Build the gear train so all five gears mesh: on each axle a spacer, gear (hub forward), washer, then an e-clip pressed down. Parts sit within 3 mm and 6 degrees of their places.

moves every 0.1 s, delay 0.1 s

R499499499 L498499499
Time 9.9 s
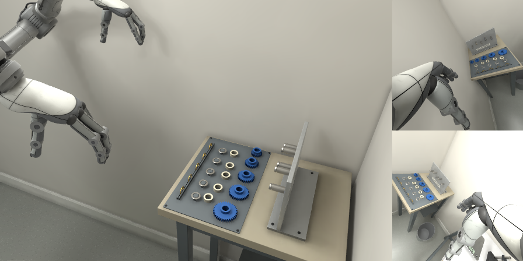C536 R438596366500600500600500500104t509490633i525612635m507613635r489613631e391572285 L434598508500600500400500501104t509510633i525388635m506387635r489387631e349596553

L491495498
L480489496
L466481494
L456475492
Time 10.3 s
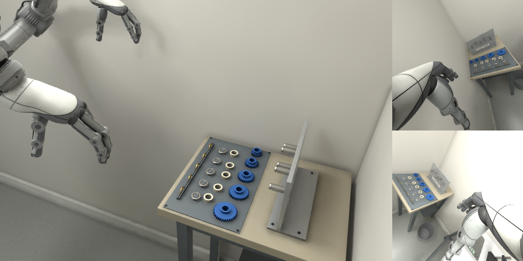C536 R438596366500600500600500500104t509490633i525612635m507613635r489613631e391572286 L429596507500600500400500501104t509510633i525388635m506387635r489387631e346594553

L450472491e474487501
L449472491e489501502
L454477493e499505501
L463481494e495498500
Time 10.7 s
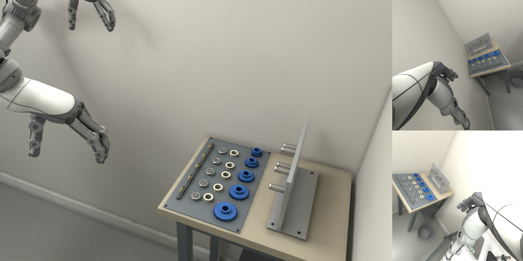C536 R437596366500600500600500499104t509490633i525612635m507613635r489613631e391572285 L410585504501600500400501500104t509510633i525388635m506387635r489387631e336590554

R499500499 L475486496e492493499
L486492498e494493499
hold
hold
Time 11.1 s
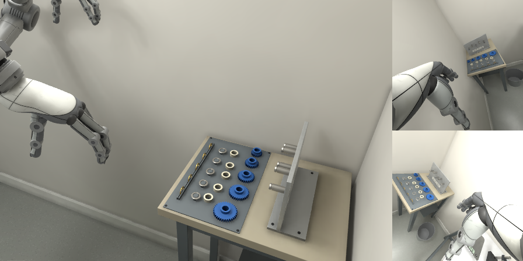C536 R437596366500600500600500500104t509490633i525612635m507613635r489613631e391572285 L402580503500600500400500501104t509510633i525388635m506387635r489387631e335589554

L500500499
hold
B500500501
B503499509
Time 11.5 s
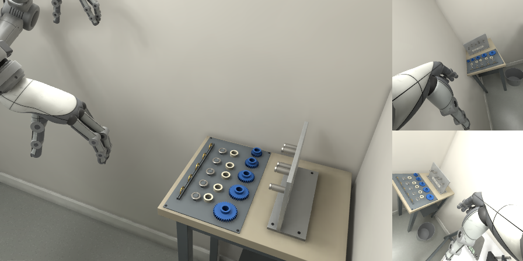C536 R438596366500600500600500500104t509490633i525612635m507613635r489613631e391572285 L402580503500600500400500501104t509510633i525388635m506387635r489387631e335589554

B507498522
B512497537
B517497551
B521496562
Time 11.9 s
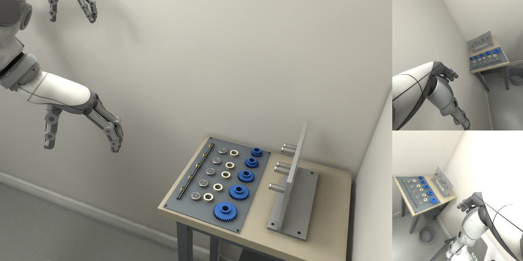C536 R443596375500600500600500507104t509490633i525612635m507613635r489613631e400572290 L397580509500600500400500493104t509510633i525388635m506387635r489387631e328589555

B524496571
B525495576
B525495578
B524495575
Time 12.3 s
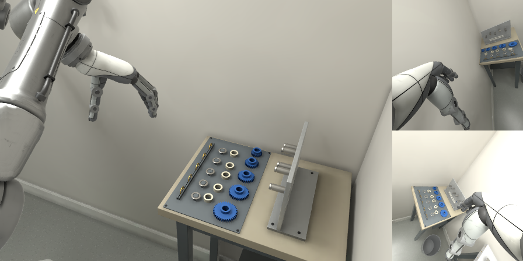C536 R456596403500600500596500527104t509490633i525612635m507613635r489613631e429572309 L384580525500600500404500473104t509510633i525388635m506387635r489387631e308589556

B523496571
B520496563
B517497551
B512498537
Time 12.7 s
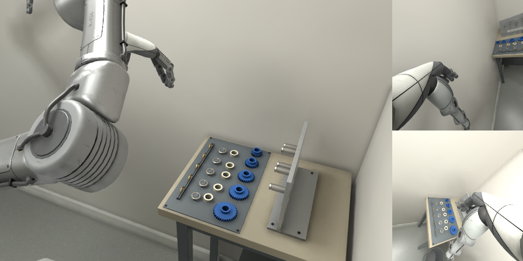C536 R462596431500600500589501545104t509490633i525612635m507613635r489613631e454572335 L368581537500600500411500455104t509510633i525388635m506387635r489387631e287589552

B508498523
hold
hold
hold
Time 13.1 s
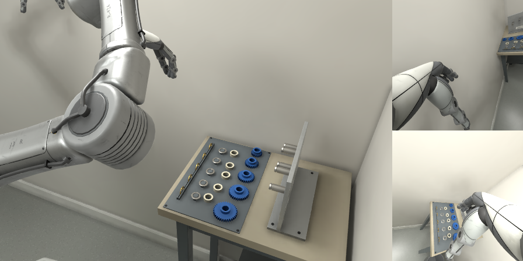C536 R463596439500600500587500550104t509490633i525612635m507613635r489613631e463572346 L363580540500600500413500450104t509510633i525388635m506387635r489387631e279589550

hold
hold
hold
hold
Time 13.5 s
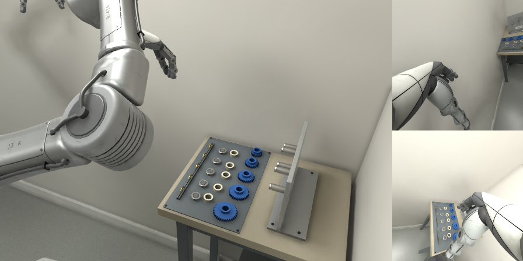C536 R463596439500600500587500550104t509490633i525612635m507613635r489613631e463572346 L363580540500600500413500450104t509510633i525388635m506387635r489387631e279589550

Rr499483501
Rr499454491
Ri501500500r500435460
Rr501454444
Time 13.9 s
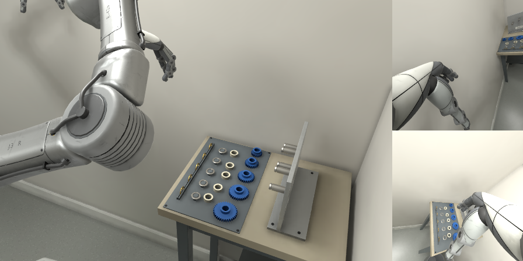C536 R463596439500600500587500550104t509490633i525612635m507613635r488575626e463572346 L363580540500600500413500450104t509510633i525388635m506387635r489387631e279589550

Rr502482455
hold
Rr500500494
hold
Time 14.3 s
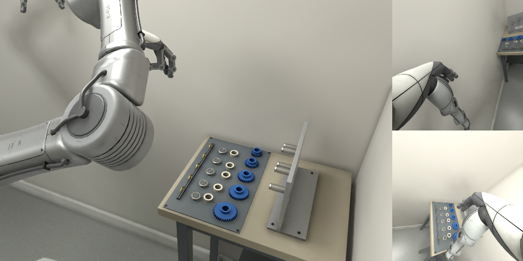C536 R463596439500600500587500550104t509490633i526612635m507613635r489543573e462572346 L363580540500600500413500450104t509510633i525388635m506387635r489387631e279589550

R499500498
R497502499501500503500
R493505499502501506500
R489508499503501510500e501505497
R485510500504501514500e501505495
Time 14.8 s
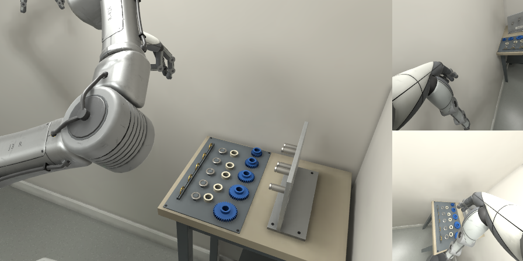C536 R461597439496600501587503549104t509490633i526612635m507613635r489543572e463573345 L363580540500600500413500450104t509510633i525388635m506387635r489387631e279589550

R481511500505503518500e502508495
R476511501505504522500e503511495
R472510502506505526500e503512493
R468506503507506529500e503513492
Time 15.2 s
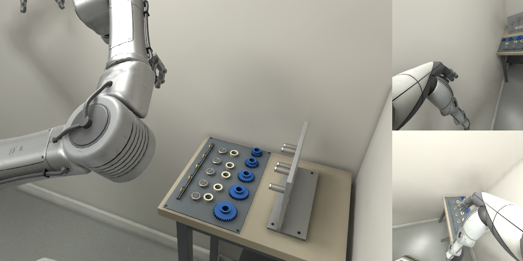C536 R453602440473596507586521547104t509490633i526612635m507613635r489543572e463575343 L363580540500600500413500450104t509510633i525388635m506387635r489387631e279589550

R464500504508508533500e503514491
R462493505508509537500e502514491
R461484507507511541500e502514491
R463475508506513545500e502515491
